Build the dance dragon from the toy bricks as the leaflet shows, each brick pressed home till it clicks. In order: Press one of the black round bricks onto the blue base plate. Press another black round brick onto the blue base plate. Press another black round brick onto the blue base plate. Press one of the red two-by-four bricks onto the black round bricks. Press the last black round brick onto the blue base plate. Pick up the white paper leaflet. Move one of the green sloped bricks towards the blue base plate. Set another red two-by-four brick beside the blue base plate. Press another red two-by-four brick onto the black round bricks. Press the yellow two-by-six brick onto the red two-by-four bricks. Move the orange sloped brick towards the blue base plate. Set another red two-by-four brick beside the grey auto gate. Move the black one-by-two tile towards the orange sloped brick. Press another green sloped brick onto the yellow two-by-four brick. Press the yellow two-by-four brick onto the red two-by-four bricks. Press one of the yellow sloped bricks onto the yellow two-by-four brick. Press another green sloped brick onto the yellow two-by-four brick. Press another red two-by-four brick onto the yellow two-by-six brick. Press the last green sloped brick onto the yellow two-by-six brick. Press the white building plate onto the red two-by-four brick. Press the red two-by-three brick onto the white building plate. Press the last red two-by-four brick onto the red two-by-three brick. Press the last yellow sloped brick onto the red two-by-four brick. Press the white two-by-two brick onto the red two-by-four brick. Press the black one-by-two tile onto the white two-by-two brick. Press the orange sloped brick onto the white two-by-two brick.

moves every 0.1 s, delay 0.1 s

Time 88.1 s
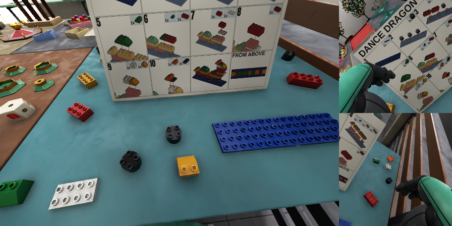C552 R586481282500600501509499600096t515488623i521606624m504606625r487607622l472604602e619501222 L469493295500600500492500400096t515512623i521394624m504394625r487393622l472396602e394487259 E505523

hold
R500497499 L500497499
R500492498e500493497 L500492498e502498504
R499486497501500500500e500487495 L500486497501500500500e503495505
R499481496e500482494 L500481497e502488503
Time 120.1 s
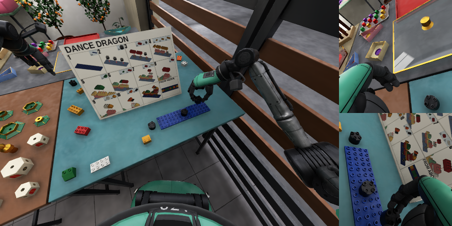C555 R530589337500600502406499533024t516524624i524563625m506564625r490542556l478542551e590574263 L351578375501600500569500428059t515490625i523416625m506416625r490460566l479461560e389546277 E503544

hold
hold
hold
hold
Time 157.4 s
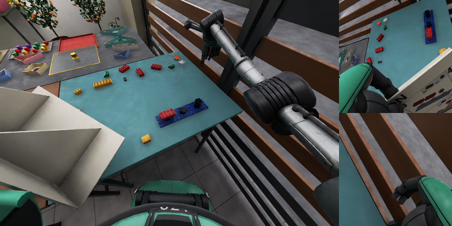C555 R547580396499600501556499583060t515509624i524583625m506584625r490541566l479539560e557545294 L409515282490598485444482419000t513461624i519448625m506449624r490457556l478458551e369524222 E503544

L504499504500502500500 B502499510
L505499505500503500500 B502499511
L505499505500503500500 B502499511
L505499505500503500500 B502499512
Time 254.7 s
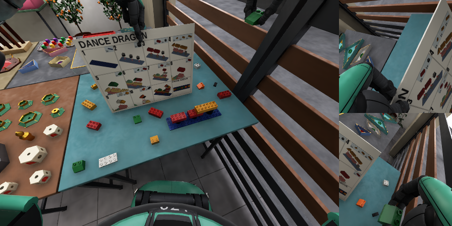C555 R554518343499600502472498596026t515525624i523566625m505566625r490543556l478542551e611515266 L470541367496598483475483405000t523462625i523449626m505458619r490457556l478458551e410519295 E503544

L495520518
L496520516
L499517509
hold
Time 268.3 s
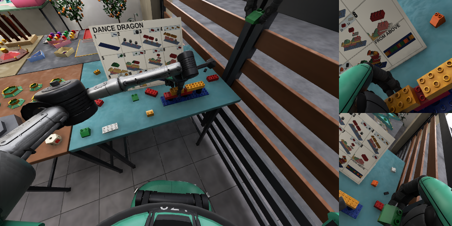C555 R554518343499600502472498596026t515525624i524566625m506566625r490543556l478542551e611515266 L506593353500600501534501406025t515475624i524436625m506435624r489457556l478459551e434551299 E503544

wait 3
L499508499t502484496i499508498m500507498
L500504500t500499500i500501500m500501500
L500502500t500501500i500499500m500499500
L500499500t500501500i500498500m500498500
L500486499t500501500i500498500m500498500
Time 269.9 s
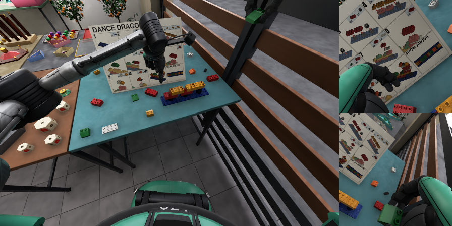C555 R554518343499600502472498596026t515525624i524566625m506566625r490543556l478542551e611515266 L481572356499600501513501401059t514490624i524416626m507416625r490460564l478461556e407541292 E503544

L444485510500514499500r500500502e458492473
L444487510500514499500l501500502e463493473
L444485510500514500500e468491473
L443485510500514500500
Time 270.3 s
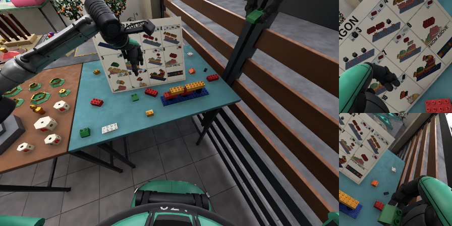C555 R554518343499600502472498596026t515525624i524566625m506566625r490543556l478542551e611515266 L458566361500600500492500400060t515491624i524416626m507416625r490460566l479461559e391538281 E503544

L442485511500514500500
L442486511500514500500
L442486510500514500500
L443486510500514500500
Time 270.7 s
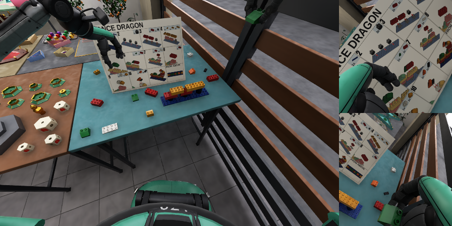C555 R554518343499600502472498596026t515525624i524566625m506566625r490543556l478542551e611515266 L434560366499600499472499404060t515491624i524416626m507416625r490460566l479461559e384535273 E503544

L444487510500515500500
L444491510501515500500
L443499510501514500500e501495503
L446512510500513500500e505498507
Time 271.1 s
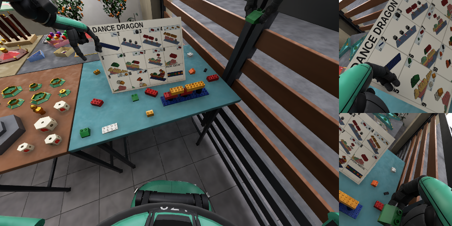C555 R554518343499600502472498596026t515525624i524566625m506566625r490543556l478542551e610515266 L411556370500600499453500412060t515491624i524416626m507416625r490460566l479461559e383534273 E503544

L452525509500512500500e507501509
L464541507500510501500
L475551504500507501500
L487556502
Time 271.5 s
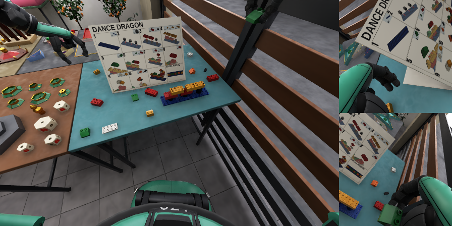C555 R554518343499600502472498596026t515525624i524566625m506566625r490543556l478542551e611515266 L393568374500600499440499420060t515491624i524416626m507416625r490460566l479461559e386536276 E503544

L494556501
L498547500501500501500
L500534499
L500518499
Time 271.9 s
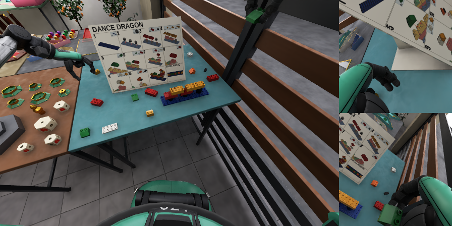C555 R554518343499600502472498596026t515525624i524566625m506566625r490543556l478542551e611515266 L390589374500600499438499422060t515491624i524416626m507416625r490460566l479461559e387543275 E503544

L500506500500500500500
hold
hold
hold
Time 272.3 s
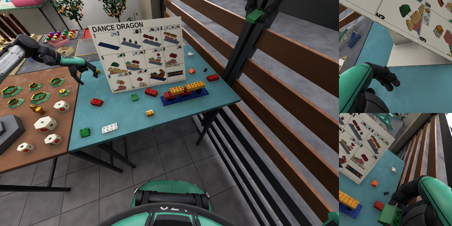C555 R554518343499600502472498596026t515525624i524566625m506566625r490543556l478542551e610515266 L390592374500600499438499422060t515491624i524416626m507416625r490460566l479461559e387544276 E503544

B504501500
B510503500
L500501501 B518505500
B525507500
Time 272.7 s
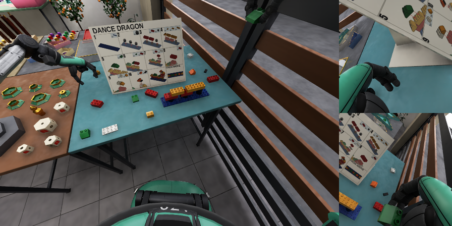C555 R554518343499600502472498596026t515525624i524566625m506566625r490543556l478542551e610515266 L390592374499600499438499422060t515491624i524416626m507416625r490460566l479461559e387544276 E503544

B530509500
B533510501
B535510501
B536510500
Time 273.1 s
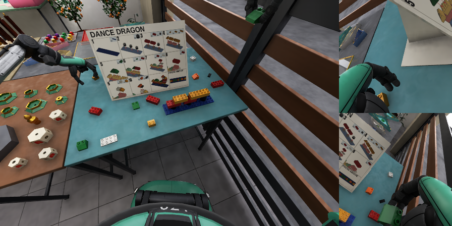C555 R554518343499600502472498596026t515525624i524566625m506566625r490543556l478542551e611515266 L390593374500600499438499422060t515491624i524416626m507416625r490460566l479461559e387544276 E503544

B534510500
B531509500
B525508500
B519506500
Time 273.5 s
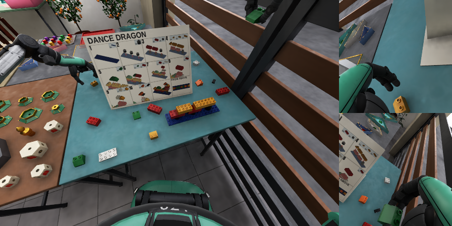C556 R554518343499600501472498596026t515525624i524566625m506566625r490543556l478542551e611514265 L390593374500600499438499422060t515491624i524416626m507416625r490460566l479461559e388544275 E503544

B511503501
hold
hold
hold
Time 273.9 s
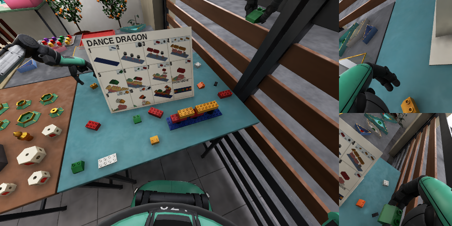C555 R554518343499600502472498596026t515525624i524566625m506566625r490543556l478542551e610515266 L390592374500600499438499422060t515491624i524416626m507416625r490460566l479461559e387544275 E503544

hold
hold
hold
hold
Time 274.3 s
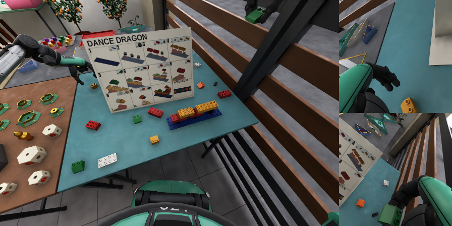C555 R554518343499600502472498596026t515525624i524566625m506566625r490543556l478542551e611515265 L390593374500600499438499422060t515491624i524416626m507416625r490460566l479461559e387544275 E503544

hold
L500508500t500495500i500504500m500504500
L501518501m500505500
L501524501t500495500i500505500m500505500
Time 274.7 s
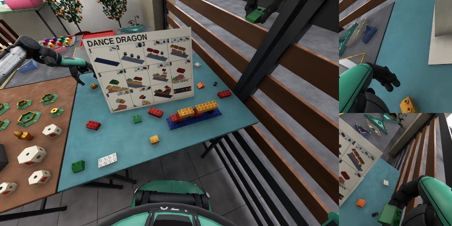C555 R554518343499600502472498596026t515525624i524566625m506566625r490543556l478542551e610515266 L391596374500600499438499422054t515487624i524419626m507419625r490460566l479461559e388545276 E503544

L500523501t500496500i500505500m500505500
L500517500t500496500i500506500m500505500
L500511500t500496500i500506500m500505500
L500505499t500496500i500506500m500505500
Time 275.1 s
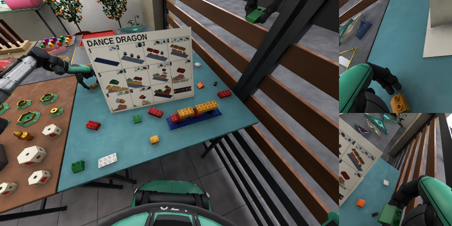C555 R554518343499600502472498596026t515525624i524566625m506566625r490543556l478542551e610515266 L391604374500600499438499422042t515483624i524425626m507425625r490460566l479461559e390548277 E503544

Lt500496500i500506500m500505500
Lt500496500i500506500m500505500
Lt499496500i500507500m500504500
L500498500t499496500i500507500m500505500
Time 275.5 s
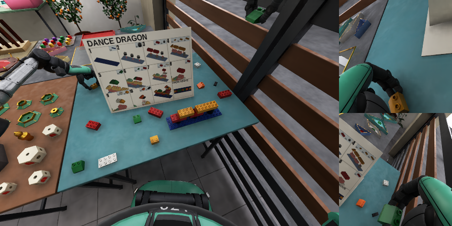C555 R554518343499600502472498596026t515525624i524566625m506566625r490543556l478542551e610515266 L391604374500600499438499422031t515478625i524433626m507431625r490460566l479461559e390548277 E503544

L500495500t500495500i499507500
L500483500t501500500i499501499m500505500
L500469500t501488498i499507498m500503499r500500499l500500499
L500453500t502477494i498511496m499507497r500500497l500500497
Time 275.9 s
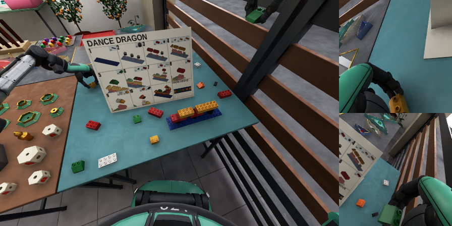C555 R554518343499600502472498596026t515525624i524566625m506566625r490543556l478542551e611515266 L391598374499600499438499422028t515479625i524436626m507435626r490460566l479461559e389546276 E503544

L501443500t503468490i498515495m499511495
L500437499t503470490i498516495m499512495r500500497l501500497
L500436499t503470490i498517494m500513494r500500497l501499498e498475504
L501436500r500500497l501499498
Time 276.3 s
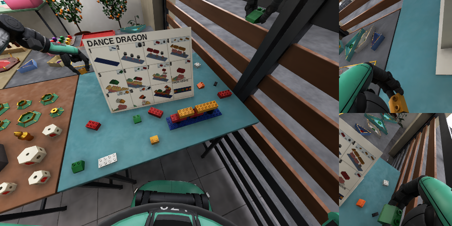C555 R554518343499600502472498596026t515525624i524566625m506566625r490543556l478542551e610515266 L391573374499600499438499421026t514476624i525436626m506434625r490460562l479460555e387537277 E503544

L502437499500499500500r500500497l500500498
L507437498500498500500
L514438497500497501500r500499497l500500498
L523441495500495500500
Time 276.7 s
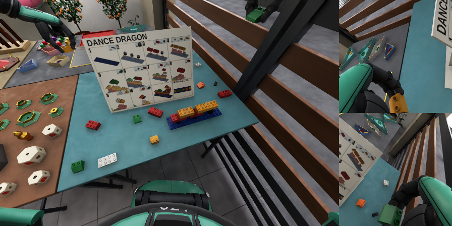C555 R554518343499600502472498596026t515525624i524566625m506566625r490543556l478542551e610514266 L393546374499600500440499420026t514476625i525436626m507435625r490460559l479460553e389527280 E503544

L532446493500493500500
L540454491499491500500t504470490r500499498l500499499e501485500
L547461489499490500500
L552469487500489500500
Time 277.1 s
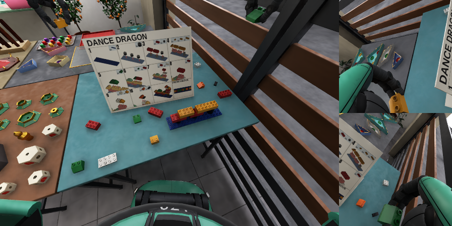C555 R554518343499600502472498596026t515525624i524566625m506566625r490543556l478542551e610514266 L409527370499600499451499413026t514476625i525436626m507435625r490458557l478459552e389521280 E503544

L556475487500488500500m498513495r499499499l500499499
L559479487500486500500
L560481486499486499500
L560481486499487499500
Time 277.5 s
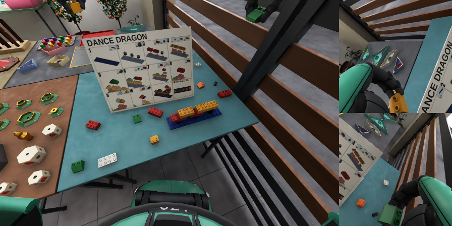C555 R554518343499600502472498596026t515525624i524566625m506566625r490543556l478542551e610514266 L433517365499600500468500405026t514476625i525436626m506435625r490458556l478458551e393519283 E503544

L559481486500487500500e522484516
L559482486500487500500e526483517
L558482486500487500500e530482517
L556484487499487500500e533481516
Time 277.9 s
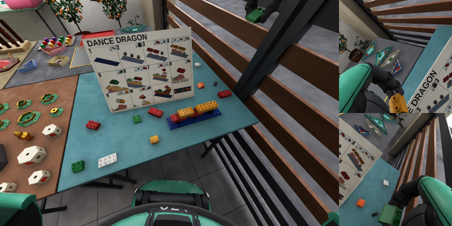C555 R554518343499600502472498596026t515525624i524566625m506566625r490543556l478542551e610515266 L457510359499600500487500401026t514476625i525436626m506435625r490458556l478458551e403513290 E503544

L554484488500488500500
L554489488500488500500e537479512
L555494487500488500500e535472505
L553508487500488500500e532475503
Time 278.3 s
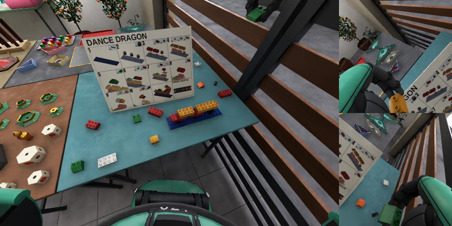C555 R554518343499600502472498596026t515525624i524566625m506566625r490543556l478542551e610514265 L480506354499600500504500400026t514476625i525436626m506435625r490458556l478458551e418503294 E503544

L550523488500488500500e526486502
L539540492500491499500e516499504
L526552495500494499500e505512506
L513561497e496523507
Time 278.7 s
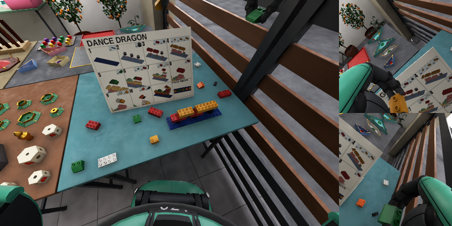C555 R554518343499600502472498596026t515525624i524566625m506566625r490543556l478542551e610515266 L496520350499600500518500402026t514476625i525436626m506435625r490458556l478458551e426501296 E503544

L505563498500499500500
L500562499
L500558499
L500547499
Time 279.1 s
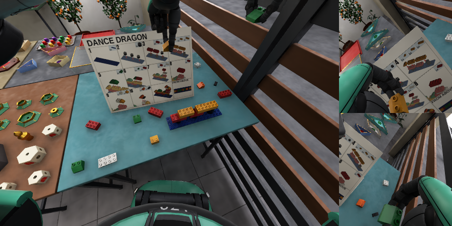C555 R554518343499600502472498596026t515525624i524566625m506566625r490543556l478542551e610514266 L498546349499600500518500402026t514476625i525436626m506435625r490458556l478458551e422513299 E503544

L500533500e496513501
L500517500
hold
hold
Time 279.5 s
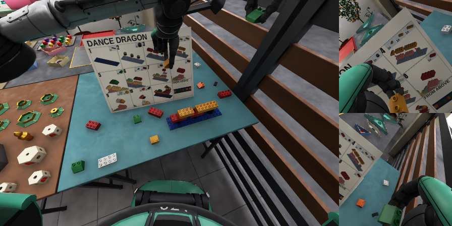C555 R554518343499600502472498596026t515525624i524566625m506566625r490543556l478542551e610515266 L498555349499600500518500402026t514476625i525436626m506435625r490458556l478458551e421517299 E503544

hold
hold
hold
L499499500
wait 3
L507509499
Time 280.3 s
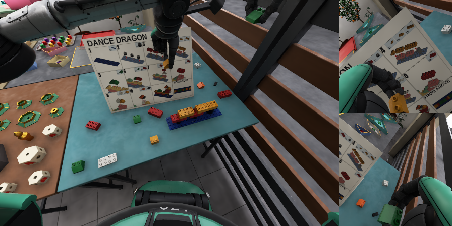C555 R554518343499600502472498596026t515525624i524566625m506566625r490543556l478542551e610515266 L498555349499600500518500402026t514476625i525436626m506435625r490458556l478458551e421516299 E503544

L515521499t505470490r500499500
L523533499500499500500
L528539499
L529543498e525516506
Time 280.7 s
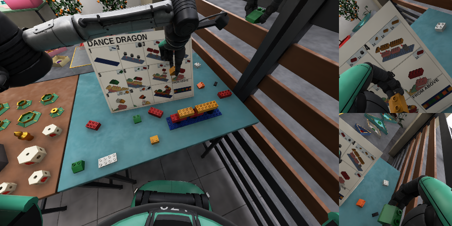C555 R554518343499600502472498596026t515525624i524566625m506566625r490543556l478542551e610515266 L506567349499600500519500402026t515476625i525436626m506435625r490457556l478458551e429522301 E503544

L527541498e523515504
L520533498
L513524498
L506513499
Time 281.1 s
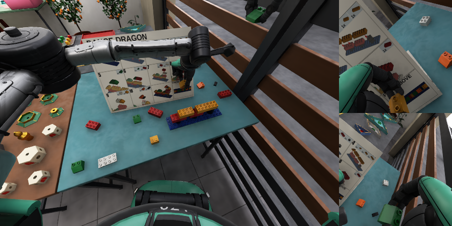C555 R554518343499600502472498596026t515525624i524566625m506566625r490543556l478542551e610514266 L515581348499600500519500402026t515476625i525436626m506435625r490457556l478458551e437528302 E503544

hold
hold
hold
B496500502
B485499508
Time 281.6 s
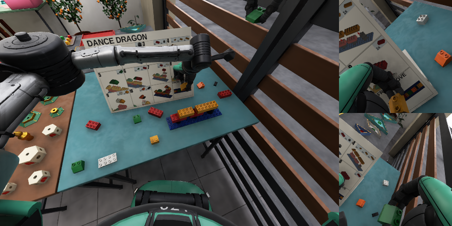C556 R554518343499600502472498596026t515525624i524566625m506566625r490543556l478542551e610514265 L516583348500600500519500402026t515476625i525436626m506435625r490457556l478458551e437528302 E503544

B469499516
B455498522
L499495494501500499500 B447497526
B444497528
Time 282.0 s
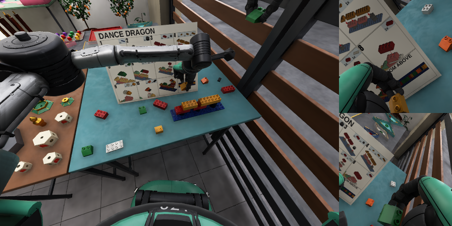C555 R554518343499600502472498596026t515525624i524566625m506566625r490543556l478542551e611515266 L516582348500600500519500402026t515476625i525436626m506435625r490457556l478458551e437528303 E503544

B448497526
L500502502 B459498521
B474498514
hold
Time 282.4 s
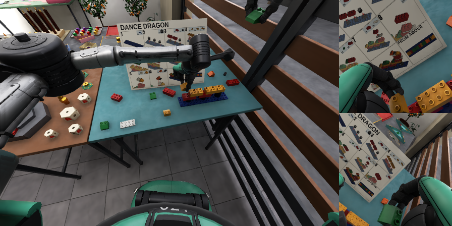C555 R554517343499600502472498596026t515525624i524566625m506566625r490543556l478542551e611515267 L516582348500600501519501402026t515476625i525436626m506435625r490457556l478458551e437529304 E503544

hold
hold
hold
Lt503470490
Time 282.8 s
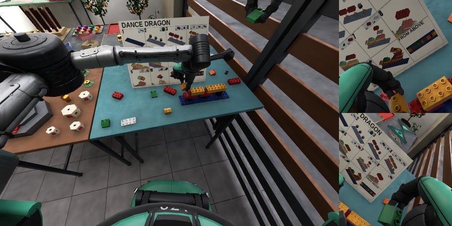C556 R554518343499600501472498596026t515525624i524566625m506566625r490543556l478542551e610514265 L515583348500600500519500402026t515476625i525436626m506435625r490457556l478458551e437528302 E503544

hold
hold
Rt503529490i499486496
hold
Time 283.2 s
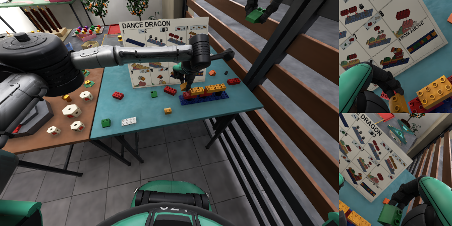C555 R554518343499600502472498596026t515525624i524566625m506566625r490543556l478542551e610515266 L515583348500600500519500402026t515476625i525436626m506435625r490457556l478458551e437528302 E503544

hold
hold
L500505500500498500500
L501512501500495500500
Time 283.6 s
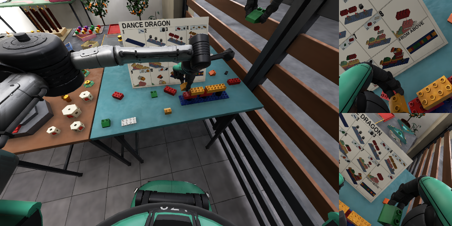C555 R554518343499600502472498596026t515525624i525566625m506566625r490543556l478542551e610515266 L516583348500600500520500402026t515476625i525436626m506435625r490457556l478458551e437529303 E503544

L501516501500495500500
L501515500500497500500
L500513500
L500511499
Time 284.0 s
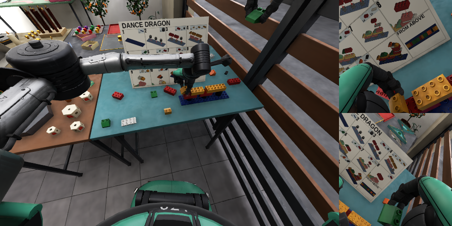C555 R554518343499600502472498596026t515525624i525566625m506566625r490543556l478542551e610515266 L516589348500600500525500403026t515476625i525436626m506435625r490457556l478458551e439532302 E503544

L500509500
L500506500
L500505500
L500506499
